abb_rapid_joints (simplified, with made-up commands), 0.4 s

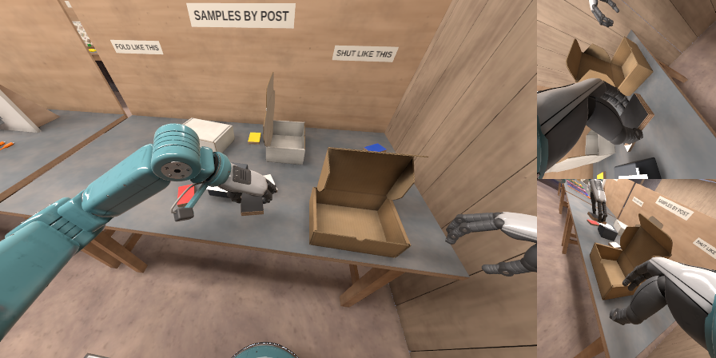R joints 7 48 36 120 95 -95 -24, 388 -361 925, 0 25 -97, 71 68 18, 52, tips 15 13 124, 21 80 125, 4 80 125. L joints 63 39 -47 129 60 -81 -11, 464 94 916, 33 8 -94, -23 97 1, 49, tips 15 -15 124, 21 -79 125, 5 -79 125. Torso joints 217. Base. Head 8 45. Camera 187 11 1273, 70 10 -71, 14 -99 0
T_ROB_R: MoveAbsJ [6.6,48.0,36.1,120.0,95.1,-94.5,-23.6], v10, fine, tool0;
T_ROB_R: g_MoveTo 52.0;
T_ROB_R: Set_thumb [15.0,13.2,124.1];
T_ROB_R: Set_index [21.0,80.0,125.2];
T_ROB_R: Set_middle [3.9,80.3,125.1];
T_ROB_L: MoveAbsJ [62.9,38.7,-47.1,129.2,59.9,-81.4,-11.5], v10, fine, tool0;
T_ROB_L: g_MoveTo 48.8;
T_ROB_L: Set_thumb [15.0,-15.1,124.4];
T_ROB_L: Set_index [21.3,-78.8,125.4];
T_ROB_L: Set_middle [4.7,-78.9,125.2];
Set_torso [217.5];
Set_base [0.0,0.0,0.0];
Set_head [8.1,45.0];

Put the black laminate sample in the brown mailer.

T_ROB_R: MoveAbsJ [6.6,47.9,36.1,120.0,95.1,-94.5,-23.6], v10, fine, tool0;
T_ROB_R: g_MoveTo 52.2;
T_ROB_R: Set_thumb [14.9,13.4,124.1];
T_ROB_R: Set_index [21.0,80.3,125.2];
T_ROB_R: Set_middle [3.9,80.0,125.1];
T_ROB_L: MoveAbsJ [68.4,21.2,-55.7,118.2,55.8,-81.5,-13.9], v300, fine, tool0;
T_ROB_L: g_MoveTo 34.2;
T_ROB_L: Set_thumb [16.6,-44.2,117.5];
T_ROB_L: Set_index [20.5,-57.5,120.9];
T_ROB_L: Set_middle [4.1,-68.2,123.1];
